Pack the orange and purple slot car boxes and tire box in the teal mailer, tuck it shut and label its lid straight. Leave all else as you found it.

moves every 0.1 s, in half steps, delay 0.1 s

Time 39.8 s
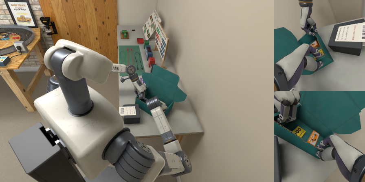C545 R544711406500600500566500575000t515542624i523553625m506553625r490542556l478542551e557684312 L514710442500600500425500566003t515462624i524444626m508444624r489458556l478459551e418648448

R497500463498530501500 L538500490500530500500
R499500478498520501500t503523490i498488495m499489494 L526500492500520500500t503477490i497513495m498511495
R497500490t499500500i500499500m500499500 Lt500501500i500501500m500501500
Rt500498500i500502500m500502500 Lt500502500i500498500m500498500
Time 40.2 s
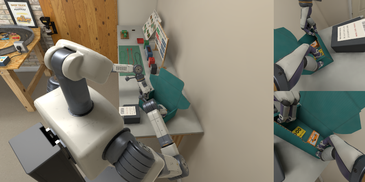C545 R544711399500600501579500561000t515541624i524553625m506553625r490542556l478542551e554688309 L521710440500600499438500579004t516463624i524444626m507444625r489458556l478459551e430650447

Rt500497500i500504500m500504500 Lt500503500i500496500m501496500
R500500500t500491499i501511500m500510500r500499502l500499501 Lt500508500i501489500m500489500r500501502l500501501
Rt500490499i500510500m500510500r500497503l501497503 Lt500509500i499490499r501503503l501503503
Rt500493500i499505500m500505500r500499506l500498505 Lt500506500i499494499m499495500r500501506l501502505
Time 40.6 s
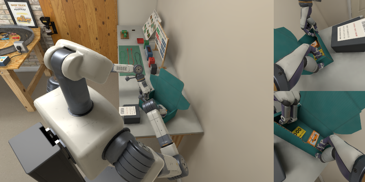C545 R543711399500600500579500561007t515536624i524558626m506559625r490542557l478542551e553688310 L521710440500600500439500579014t515468624i525439626m508438625r490458556l478459551e431650447

Rt500498501r500500504l500499503 Li499499499r500501504
Ri500499500r500499503l500500502 Li500501500r500500503
Rt500501500r500500502l501500502 Lt500499500r500500502l500500502
Rr500500502 Lr500500502
Rr500500502l500500502 Lr500500502l500500502
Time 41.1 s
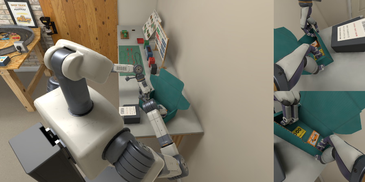C545 R543711399500600500579500561019t515530624i524563626m506564625r490540563l479539557e553688310 L521710440500600500438500579025t515473624i524434625m507433625r490460563l478461557e431650447

Rr500500502l500500502 Lr500500502l501500502
R500494500 L501494502r500500502
R502462499r500501501l501500501e511486512 L499464503e495476507
R506426499504502500500t500495500i500505500m500505500e518478520 L498432508502496499500t500507500i500493500m499493500r500500501
R521404493517506497500l500500501e525478504 L494426529503486498500t500519500i500481500m499482500
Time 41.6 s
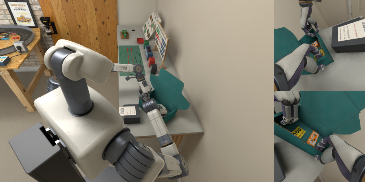C545 R543708399500600500579500561018t515530624i524563626m506564625r490540565l479539559e554687310 L521708441500600500438500579024t515473624i524434625m507433625r490460565l479461559e430648447

R539404484529510498500e527484478 L487442554505474497500t500521500i500480500m500480500
R556406477540514498500e527488450 L481464580510464497500
R567406476549516497500e525490435 L479480597511456496500
R568408475553518495500e521492428 L479500604513452495500
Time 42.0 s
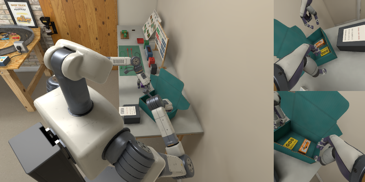C545 R550689397502598517582489555028t515526624i524568626m506568625r490541566l479539560e559683307 L519696450501600504427498568065t515493624i524413625m507413625r490460566l479461559e424642450

R568412475553518495500e517492428 L481518608513450495500i500499500
R573418479552518498500 L490530607513450495500
R579432485549516502500 L502536605513450495500
R592454496545516506500 L521540601515448494500
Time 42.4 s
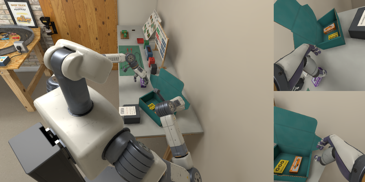C545 R564671394508586550588470538028t515525624i524568626m506569625r490541566l478539560e563682293 L515698471502599513409497540068t515495624i524412625m507412625r490460566l479461559e418640450

R599480508541512511500 L535542598515450494500
R596502514533506518500 L546544596515450494500
R587516515524498526500e503490466 L547542591513452495500e573510491
R568522510512486533500 L534526559510468497500
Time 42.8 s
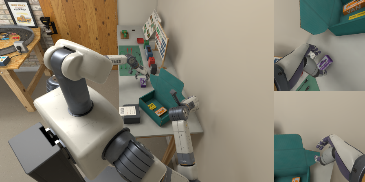C545 R580665395508571569592468523028t515525624i524568626m506569625r490541566l478539560e562682284 L519705489500598521401498511068t515495624i524412625m507412625r490460566l479461559e425643449

R550524503504476535500 L517510525
R533524497498466536500 L504500502503498498500
R521520497493464536500 L499500498
R512512498496476525500
